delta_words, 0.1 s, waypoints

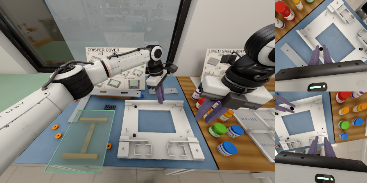R 246 315 174, 0 100 0, 94 0 -35, 24. L 134 399 331, 28 94 -18, -55 0 -84, 15. Base. Camera 498, 0 71 71, 100 0 0

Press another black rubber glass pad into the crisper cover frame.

R right 0 cw 1 L right 71 down 5 away 8 tipnear 3 ccw 22 tipright 8 close 15 B500500500
